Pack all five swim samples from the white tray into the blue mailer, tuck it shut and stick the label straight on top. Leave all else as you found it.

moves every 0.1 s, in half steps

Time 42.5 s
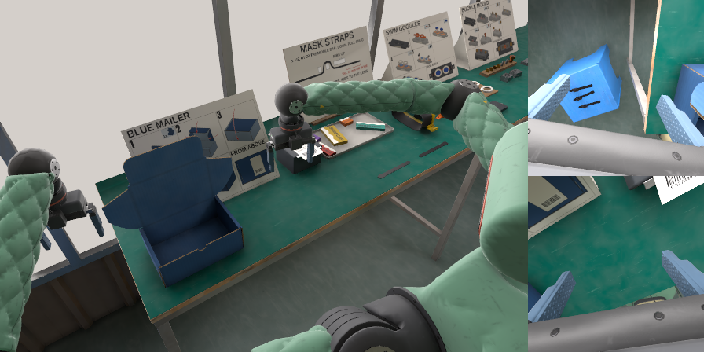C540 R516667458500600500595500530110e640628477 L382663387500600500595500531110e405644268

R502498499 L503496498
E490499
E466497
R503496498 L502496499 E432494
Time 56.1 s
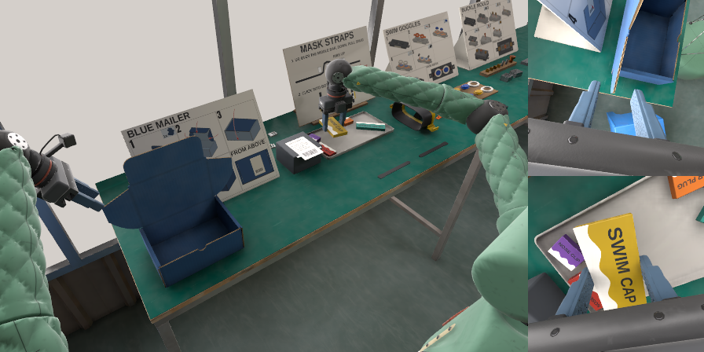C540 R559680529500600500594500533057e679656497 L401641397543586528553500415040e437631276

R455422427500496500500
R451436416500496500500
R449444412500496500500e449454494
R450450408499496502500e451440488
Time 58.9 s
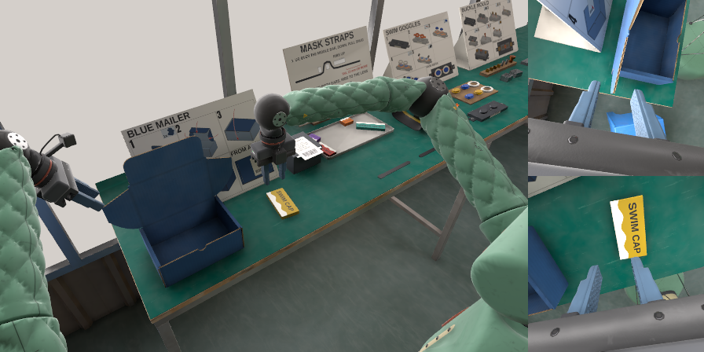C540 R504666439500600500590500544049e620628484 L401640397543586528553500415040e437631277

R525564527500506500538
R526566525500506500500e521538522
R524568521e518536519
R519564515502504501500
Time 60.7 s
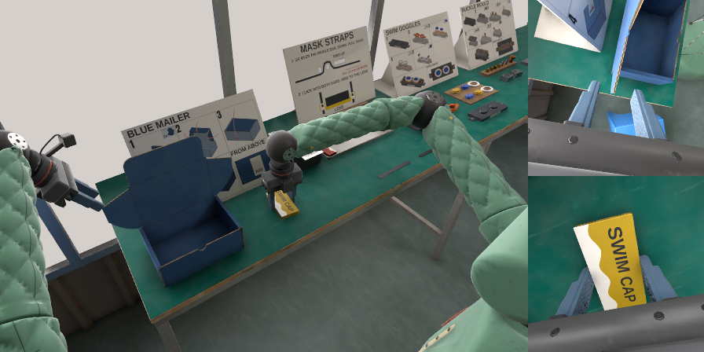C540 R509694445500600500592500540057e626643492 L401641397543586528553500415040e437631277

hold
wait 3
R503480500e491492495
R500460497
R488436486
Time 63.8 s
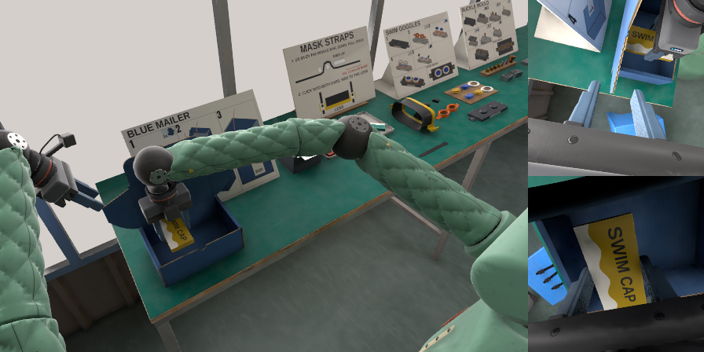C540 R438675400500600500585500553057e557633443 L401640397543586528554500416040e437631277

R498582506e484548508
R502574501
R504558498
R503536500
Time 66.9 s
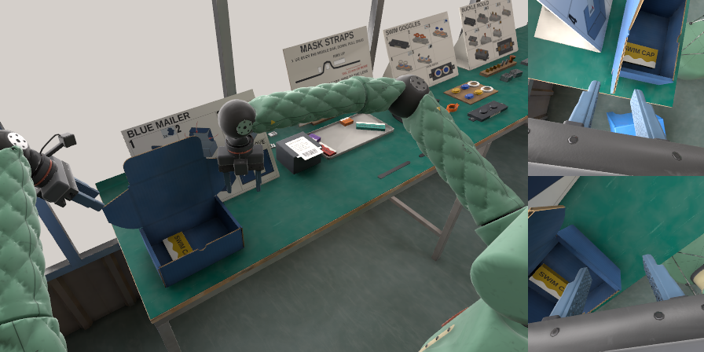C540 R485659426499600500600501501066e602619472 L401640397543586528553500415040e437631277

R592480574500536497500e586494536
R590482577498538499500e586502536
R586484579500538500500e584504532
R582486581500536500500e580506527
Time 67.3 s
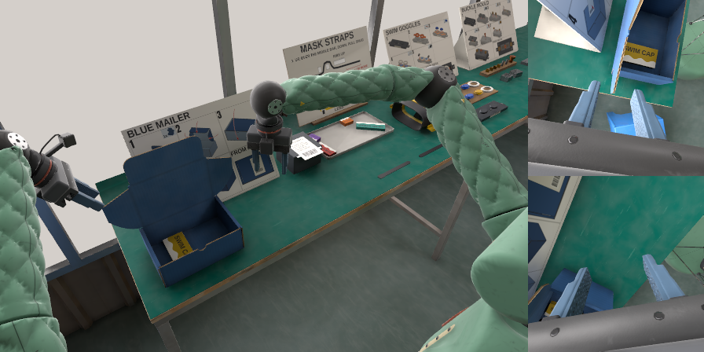C540 R503656442500600500597500474066e623617480 L401640397543586528553500415040e437631277

R579486584500536500500e580506524
R577488587500536500500e574510522
R576490589501536498500e574512519
R573494592501536498500e571516517
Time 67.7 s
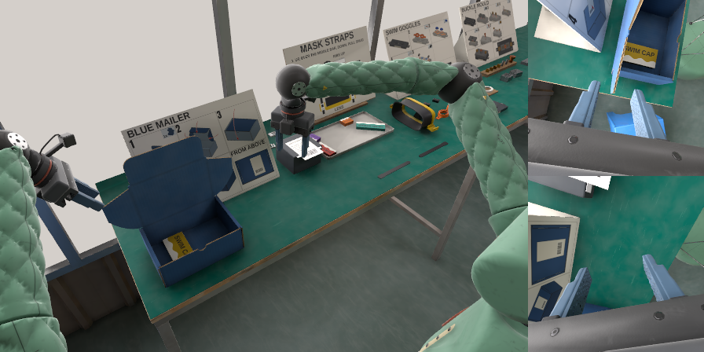C540 R519654460500600500587500450066e642618484 L401640397543586528553500415040e437631277

R572496593500536500500e567516514
R569500591500536500500e563518513
R569502591500536500497e559520512
R569504594500536500500e555520510
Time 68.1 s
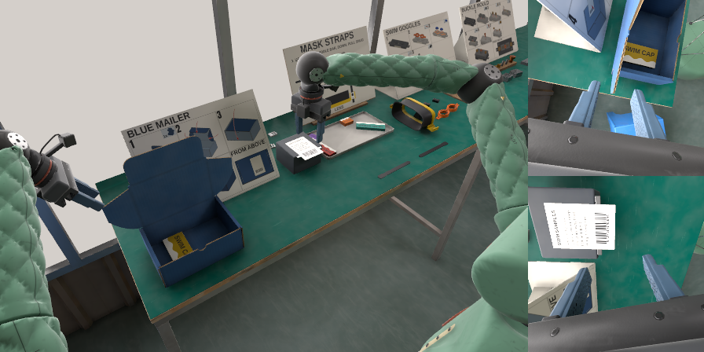C540 R533654479500600500570500429065e658621487 L401640397543586528553500415040e437631277

R570506592500534500500
R570508592501536498500
R570510592501536498500
R571512591500536500500e548520504
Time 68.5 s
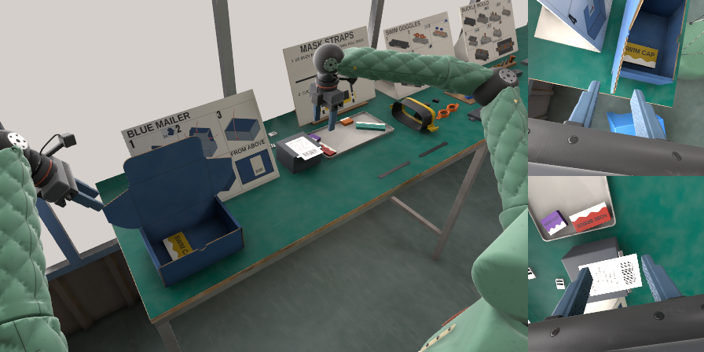C540 R547657499500600500550500413063e671625488 L401640397543586528553500415040e437631277

R574514587500536500500
R576514589502536501500
R574518585503536500500
R575518586501536498500e537522501
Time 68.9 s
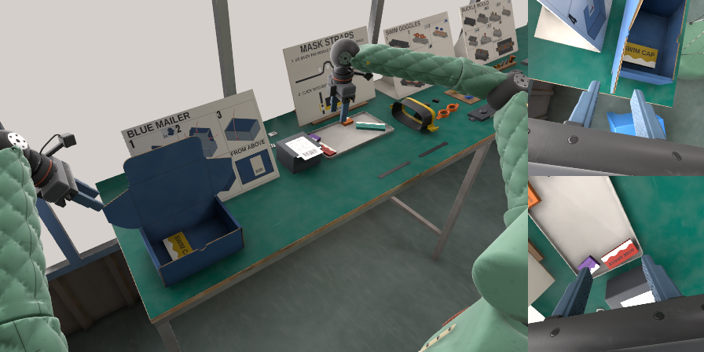C540 R562660517500600500526500403063e683630488 L401640397543586528553500415040e437631277

R576518584500536500500e536520500
R578518583500536500500e534522501
R579522581500536500500e532524502
R580522582501534498500
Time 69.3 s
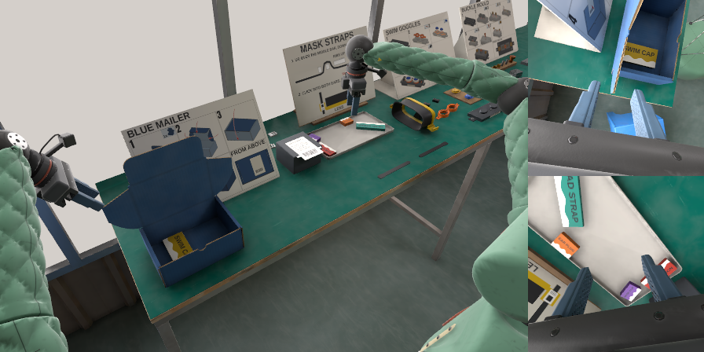C540 R578665535500600499500499400063e693634488 L401640397543586528553500415040e437631277

R576522579503532500500
R563518566502526501500
R549512548500518500500
R528504526501510498500
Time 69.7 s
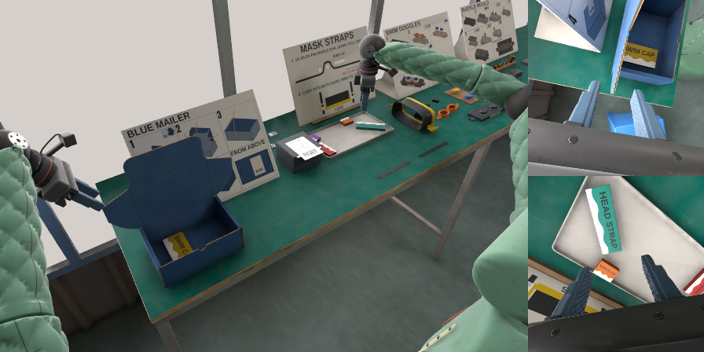C540 R591669549500600499481499402063e699639487 L401640397543586528553500416040e437631277

hold
R501496498
hold
hold
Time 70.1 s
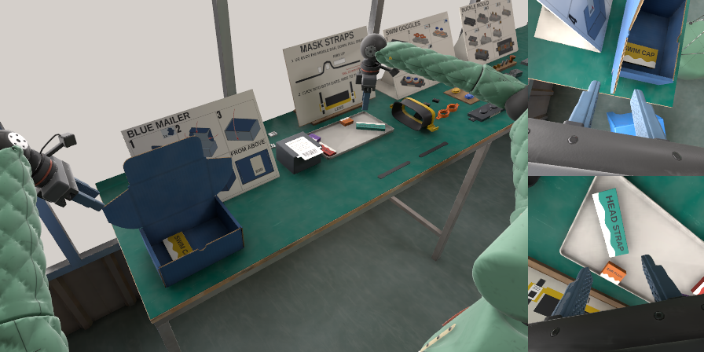C540 R592669550501600500479500402063e699639487 L401640397543586528553500415040e437631277

hold
hold
R500498497
hold
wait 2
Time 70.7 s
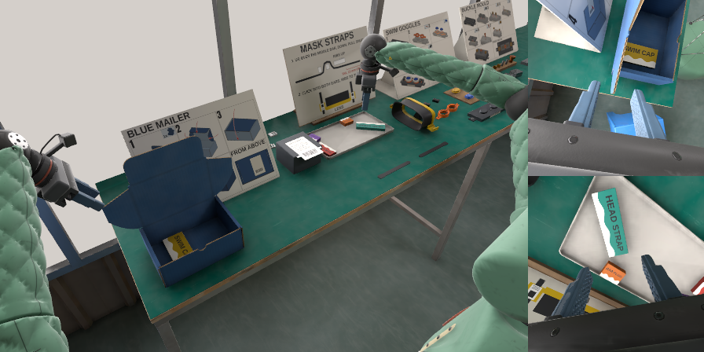C540 R592669550501600500479500402063e699639487 L401640397543586528553500415040e437631277

R511516496499500502497e502506501
R523536493
R536560490
R539572489500500500490
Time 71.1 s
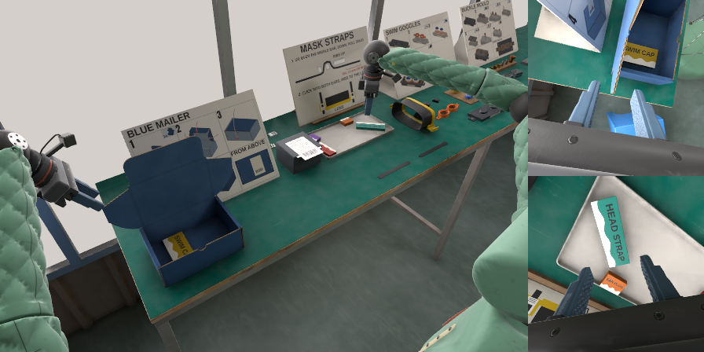C540 R595676549500600500479500402060e704642487 L401640397543586528553500415040e437631277

R533572490
R521560493
R511550496e502516504
R504542498
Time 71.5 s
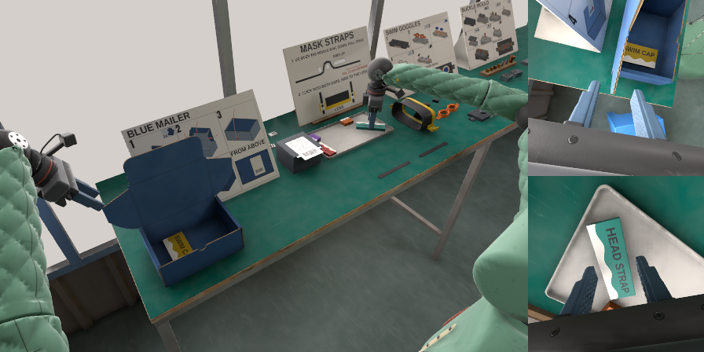C540 R600690548500600500479500402050e710648486 L401640397543586528553500416040e437631277

R501524498
hold
hold
R501498498500500500460
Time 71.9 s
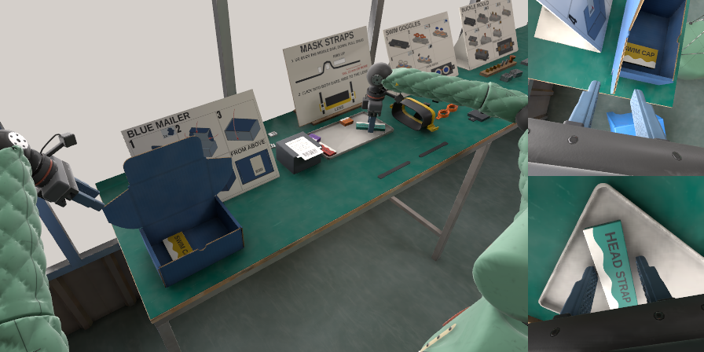C540 R600694548500600500479500402050e711649486 L401640397543586528553500415040e437631277

R501498498500500500460
R501498498500500500460
R501498498500500500490
R501498498500500500490
R501498498500500500490
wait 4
R501480498
R496460495500498500500
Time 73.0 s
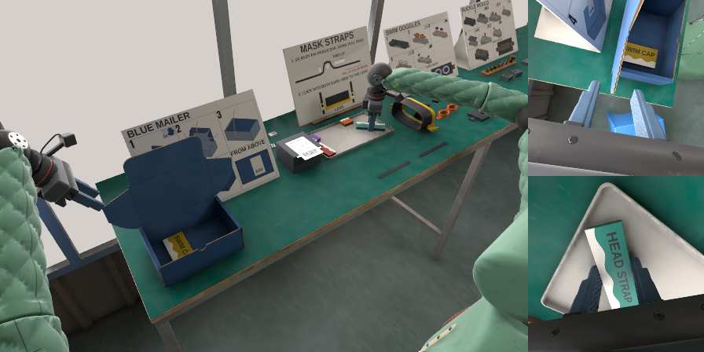C540 R600693548500600500479500402036e711649486 L401640397543586528553500415040e437631277

R479438481500488500500
R459430461500478500500
R441430442500468500500e454464507
R431440432500464500500e448462508
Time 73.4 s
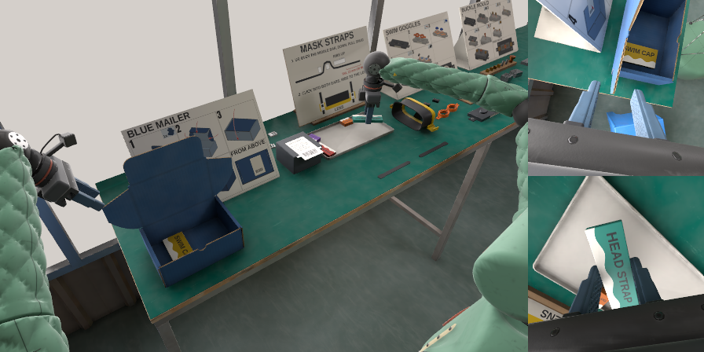C540 R593680541500600500494500400036e706643486 L401640397543586528553500415040e437631277

R428448427500464500500e445466508
R427452424500464500500e444472510
R428456419500464500500e443472509
R430462418499464502500e440472509
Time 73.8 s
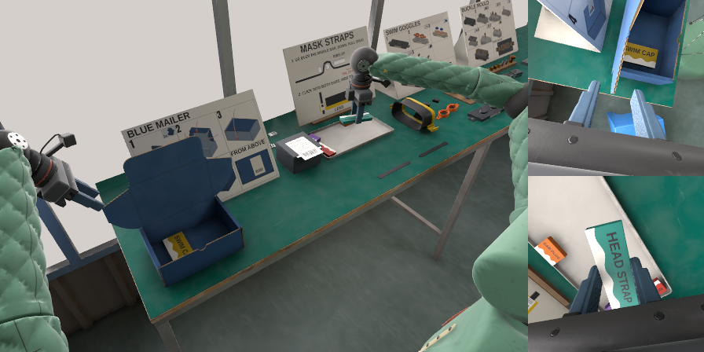C540 R577670525501600501520500402036e696636487 L401640397543586528553500415040e437631277

R428466417499462502500e438474508
R428468414499462502500e433476509
R426472413500462500500e428476508
R430474413500464500500e428476505
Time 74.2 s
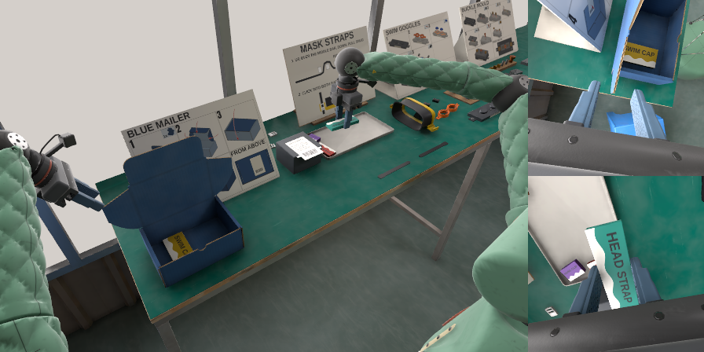C540 R561664507500600501546500411036e685630488 L401641397543586528553500415040e437631277

R430478413498464499500e426478504
R430480411497464500500e424482504
R430484413499464502500e422484503
R430486411499462502500e420486502
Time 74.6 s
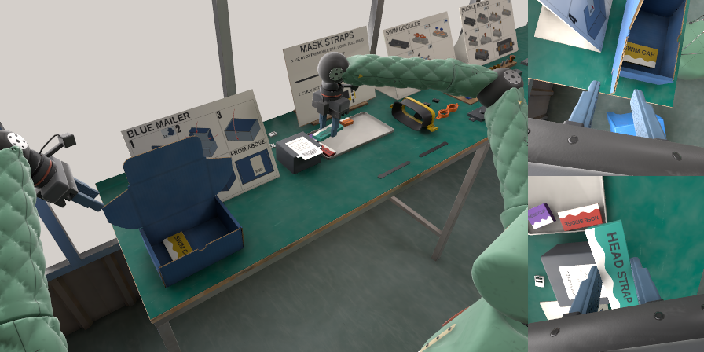C540 R546660489501600500567500426036e671625488 L401641397543586528553500415040e437631277

R428486409500462500500e414486500
R429488412500464500500e411488497
R428492409499464502500e408490495
R428496409499462502500e406492493
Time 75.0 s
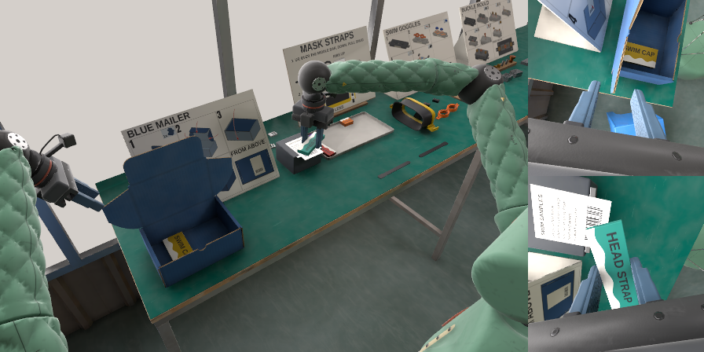C540 R531659470501600500585500447036e655621487 L401641397543586528553500415040e437631277

R430498413499464502500e406494491
R429500412500464500500e400498489
R426500413500464500500e398500485
R424502411499462502500e395502482
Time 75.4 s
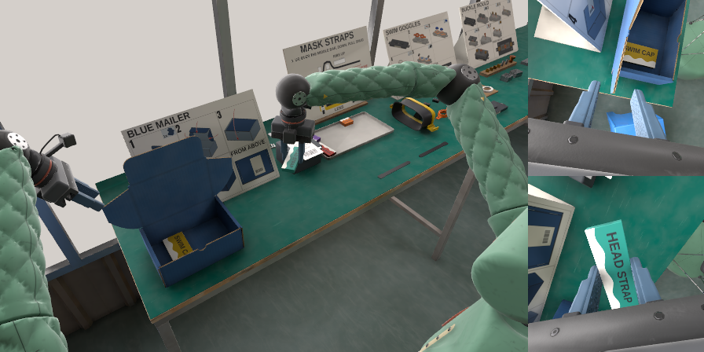C540 R515659452501600500596499471036e636619484 L401641397543586528553500415040e437631277

R425504417499464502500e397506479
R425506417499464502500e396508475
R421508419500462500500e391512471
R418508419502462501500e392514467
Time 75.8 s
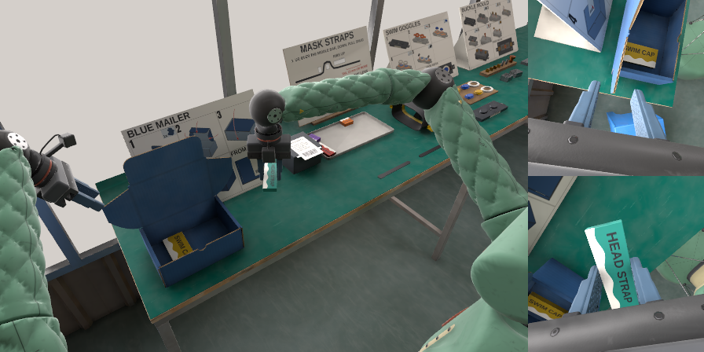C540 R498661434501600500600499498036e616619478 L401641397543586528553500415040e437631277

R416512425502464501500e390520463
R414512428499464502500e391522458
R407512433499462502500e387526453
R406512442499462502500e391528448
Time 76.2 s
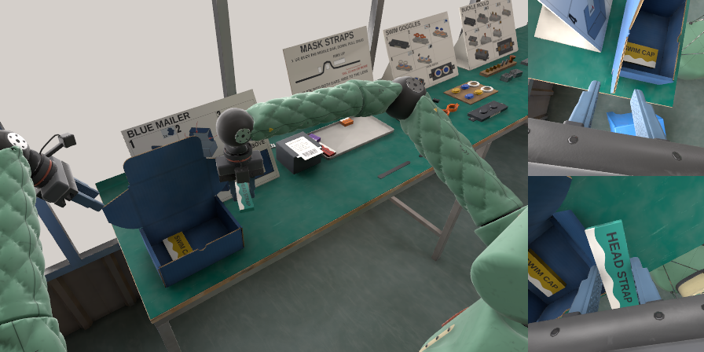C540 R480663419501600500597499525036e595621470 L401641397543586528553500415040e437631277

R401512449500464500500
R401510459502466501500
R415510470500470503500
R436508481500476503500
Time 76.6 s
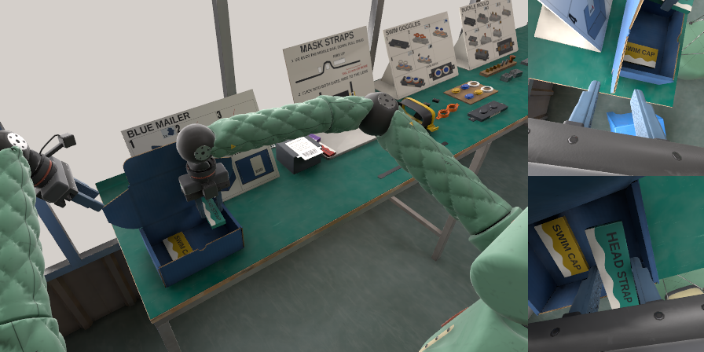C540 R459667410501600500588499548036e576626458 L401641397544586528553500415040e437631277

R466502492
hold
hold
hold
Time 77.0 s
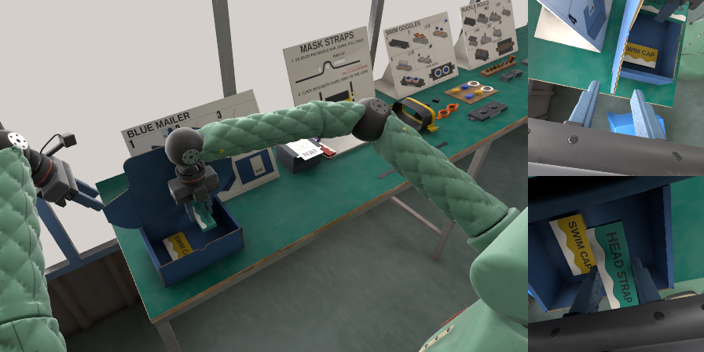C540 R455667409500600500585500552036e572627456 L401640397543586528553500415040e437631277

R498534506500498500500
R496572512
R496594512e485552513
R499584507
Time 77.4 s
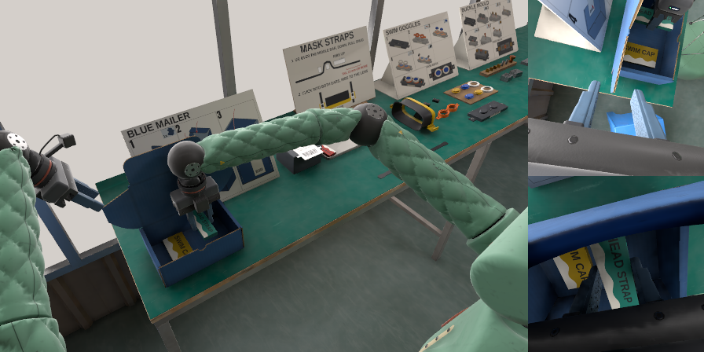C540 R454680411500600500585500553036e571633458 L400641397543586528554500416040e437631277

R504576501
R504558498
R503536500
R503516500500500500510
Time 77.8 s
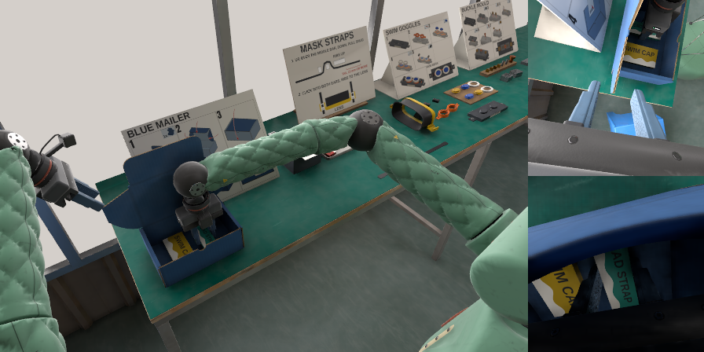C540 R454693411500600500585500553036e570639460 L401641397543586528553500415040e437631277

R503502500
hold
hold
hold
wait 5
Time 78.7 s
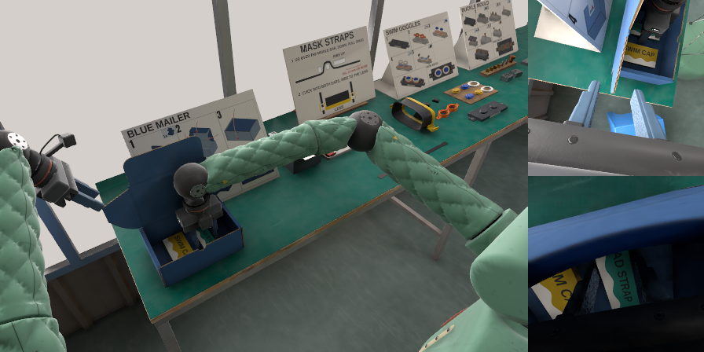C540 R454694411501600500585499553046e570640461 L401641397543586528553500415040e437631277

R504472501
R506442499
R504410498
R510396497500500500503
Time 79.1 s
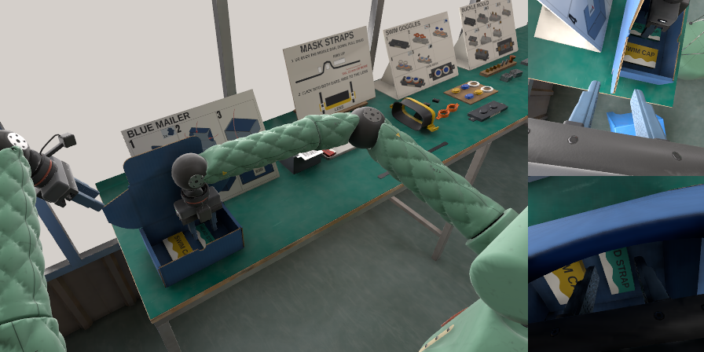C540 R454684411500600500585499553046e571635459 L401641397543586528553500415040e437631277

R535400510e522458497
R569422525500500500504
R592444541
R597458547 L504496501
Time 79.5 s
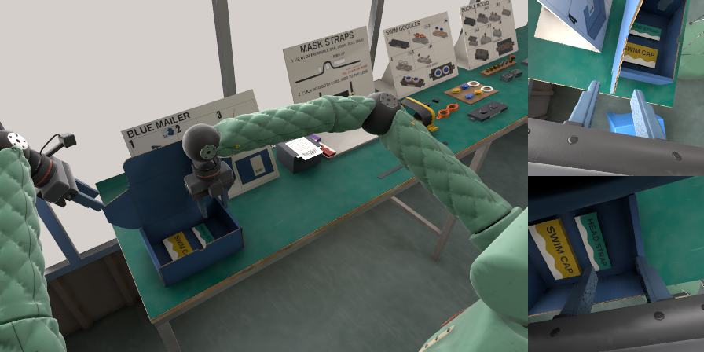C540 R466667415500600500585500553050e582626464 L401640397543586528553500415040e437631277

R598468553500500500500
R597472557500500500505e582500551
R597474565e586502549
R596474569e581506545
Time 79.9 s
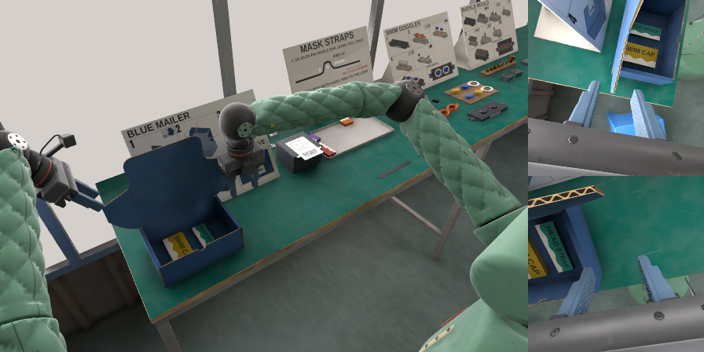C540 R485661427499600500585500553055e602624475 L401641397543586528553500416040e437631277

R591478573e581512542
R587480577498500499504e579514538
R583484579e579516536
R580484582
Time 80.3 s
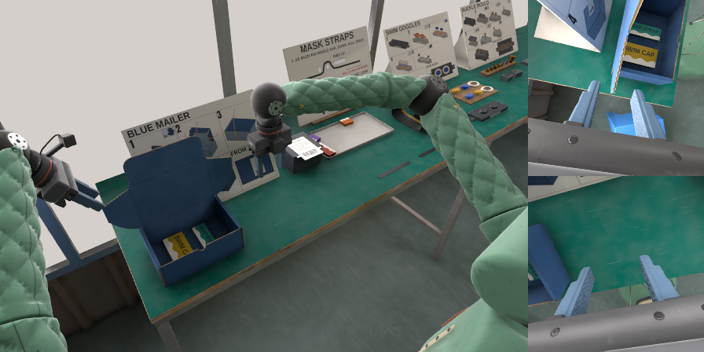C540 R503658443500600500585501553059e621626484 L401641397543586528553500416040e437631277

R579486584
R577488590501500498504
R573490589e570520521
R572492593e569520518
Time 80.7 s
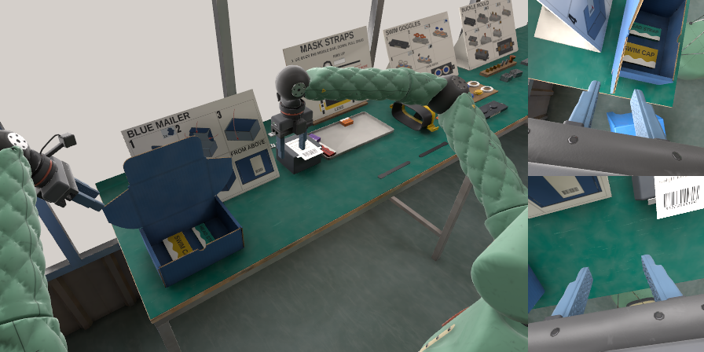C540 R519656462500600500585500553063e639629489 L401641397543586528553500415040e437631277

R569494591e563522516
R567496597500500500505e561526516
R565498596e557520511
R565500599e560498501
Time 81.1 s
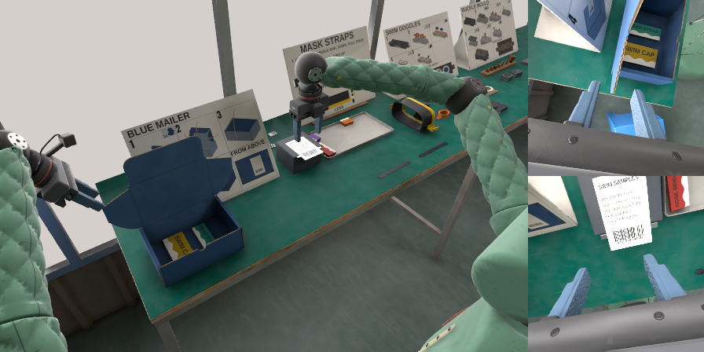C540 R532655482500600500585500553068e654633492 L401641397543586528553500415040e437631276

R564502597e555494497
R562500596
R563508599
R564510597
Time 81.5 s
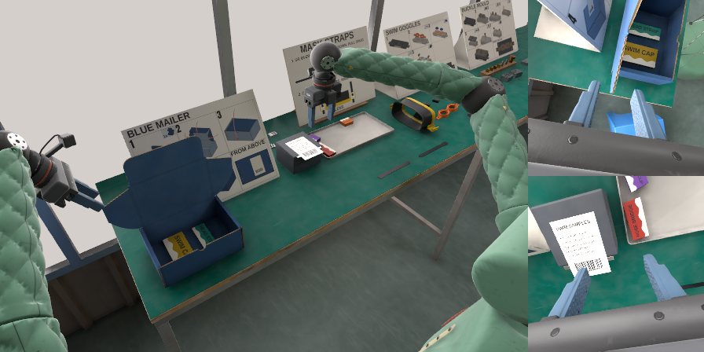C540 R545657502500600500585500553068e667634492 L401641397543586528553500416040e437631276

R565512596e536524505
R566512591e533518503
R567514593
R572518591
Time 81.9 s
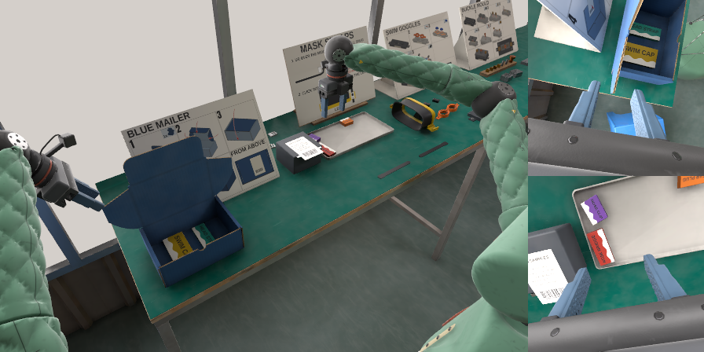C540 R558660522500600500585500553068e677639493 L401641397543586528553500415040e437631276

R571522588
R575524586e532524502
R578526583
R578524578
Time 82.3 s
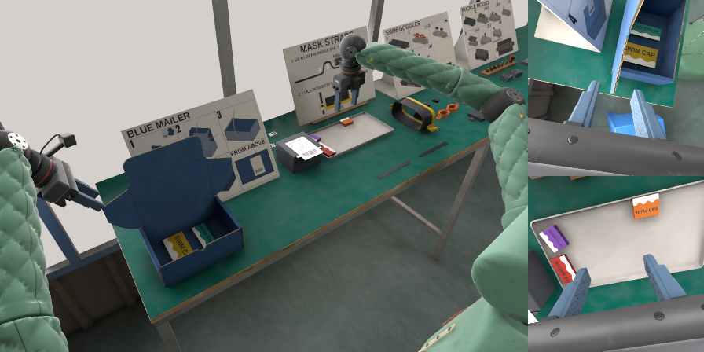C540 R573665540500600500585500553068e686644493 L401641397543586528553500415040e437631276

R565524563
R550518549
R527508524
R509500507
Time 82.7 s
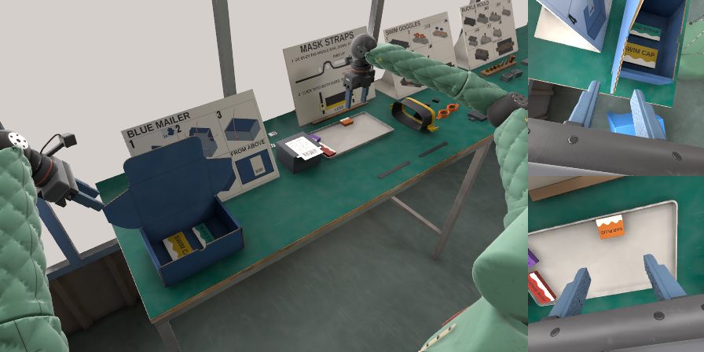C540 R583669551500600500585500553068e691648493 L401640397543586528553500416040e437631276

hold
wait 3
R501498498
hold
hold
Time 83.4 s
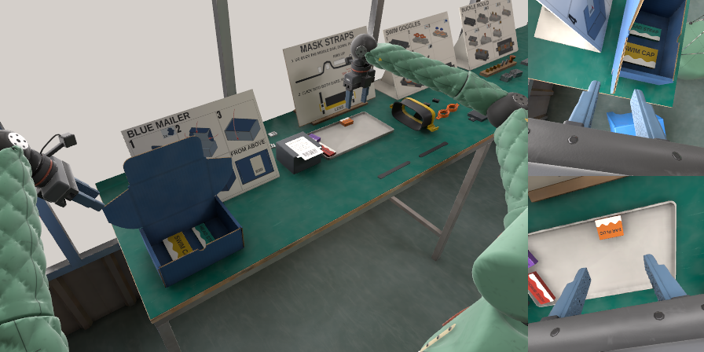C540 R583669551500600500585500553068e691648493 L401641397543586528553500415040e437631277

R496516505500502500497
R489538514500502500490e478510508
R482562524500502500500
R478570526500504500496
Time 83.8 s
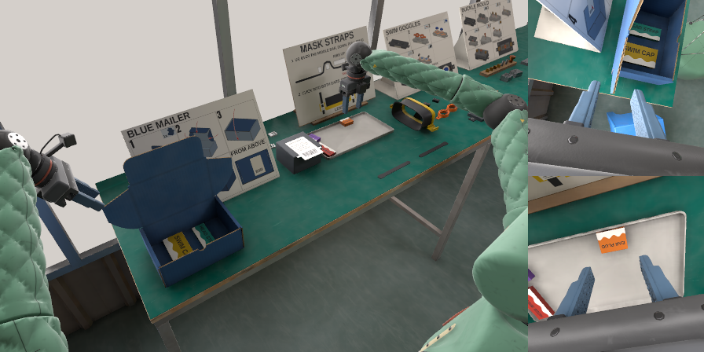C540 R580679554500600500585500552056e689650494 L401641397543586528553500415040e437631276

R483570519
R490560513
R498548506
R502542501
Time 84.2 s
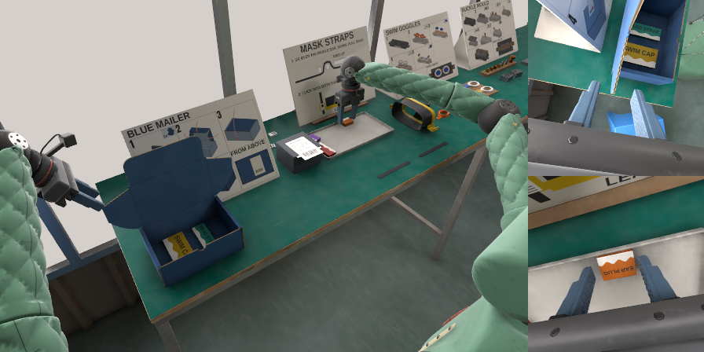C540 R578691557500600500586500551056e687655495 L401641397543586528553500415040e437631276

R503526500
hold
hold
R501498498502500501460
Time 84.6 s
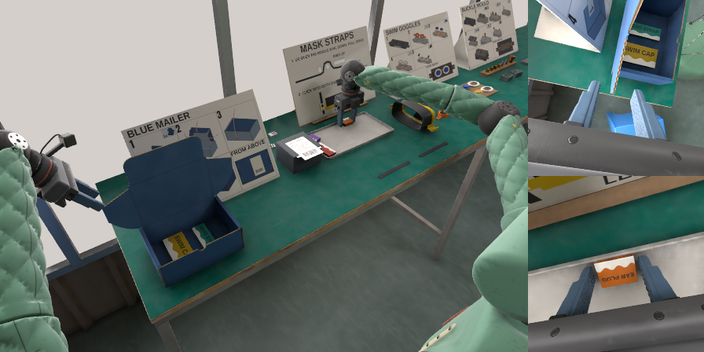C540 R578694557500600500586500551056e688656495 L401641397543586528553500415040e437631276

R501498498502500501460
R501498498500500500460
R501498498500500500460
R501498498500500500490
R501498498500500500490
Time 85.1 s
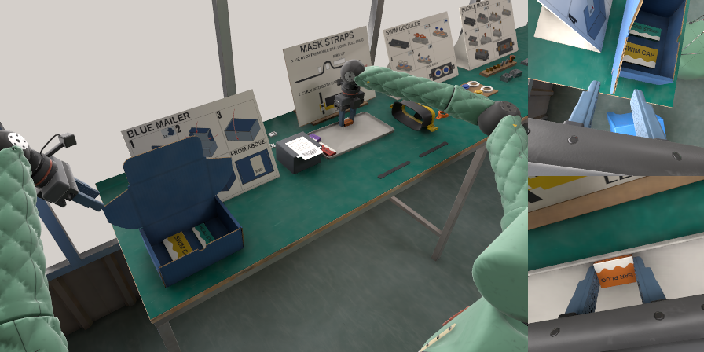C540 R578694557500600500586500551042e688657495 L401641397543586528553500415040e437631276

R501498498500500500490
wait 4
R503480500e483490502
R500460497
R487434480
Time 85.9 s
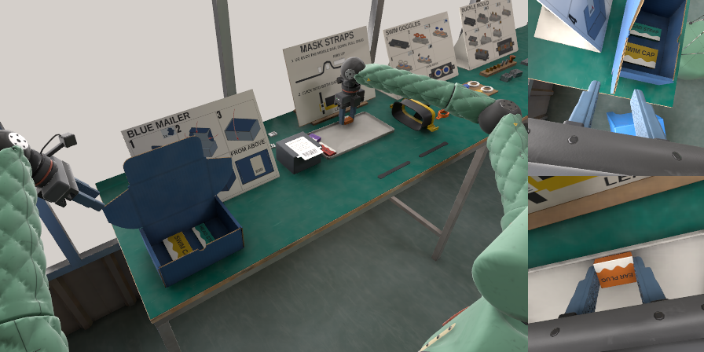C540 R578690557500600500586500551042e688654495 L401641397543586528553500415040e437631276

R474420462
R458424440
R446438423e459470501
R439450412e457470500
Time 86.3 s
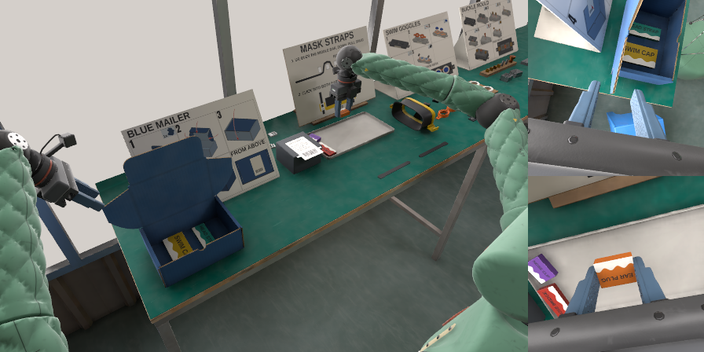C540 R570676546500600501586500551042e683648495 L401641397543586528553500415040e437631276

R439456409e454472500
R438460410
R438464410
R440470408
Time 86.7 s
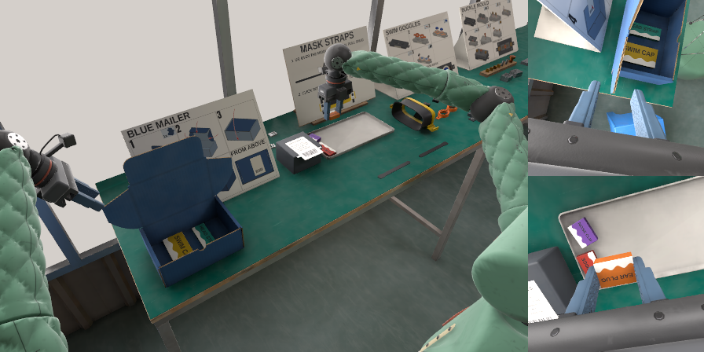C540 R556668527500600501586499551042e675642494 L401641397543586528553500415040e437631276

R440470408e444480500
R439472405e441476498
R438474404499498502500e437476497
R438478404e434480497
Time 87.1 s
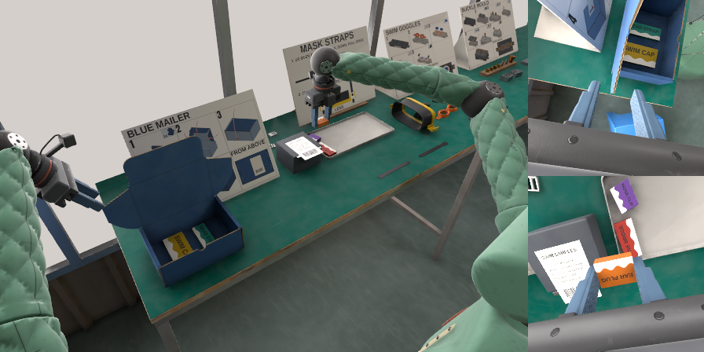C540 R543663507500600501586500551042e666637493 L401641397543586528553500415040e437631276

R438478404e431480495
R439480405e428478492
R439480405
R438482404
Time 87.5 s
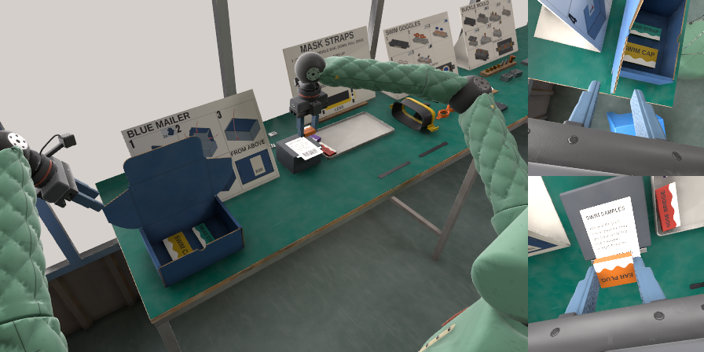C540 R530659487500600500586500552042e654631491 L401641397543586528553500415040e437631277

R437486401e420480486
R438488407e419480483
R438488404500498500500e416482481
R437490405e413486478
